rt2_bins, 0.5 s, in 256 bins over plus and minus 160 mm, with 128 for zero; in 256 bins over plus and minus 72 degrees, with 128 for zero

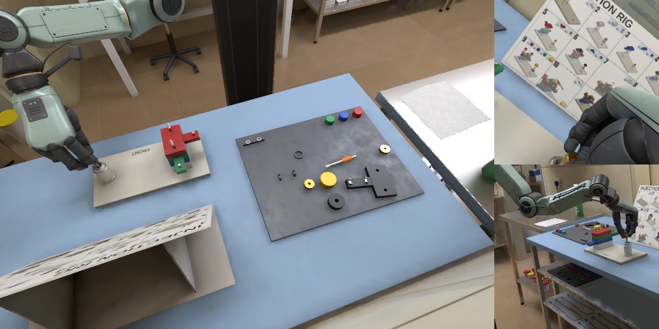R 686 -205 120, 0 0 -100, 85 53 0, 8, tips 20 43 149, 30 71 149, 8 69 149, -13 52 68. Base. Camera 936 246 600, -51 -14 -85, -20 98 -4

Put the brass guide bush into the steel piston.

0 128 129 109 128 128 128 255 128 128 128 128 128 128 128 128 128 128 128 128 128 128 128
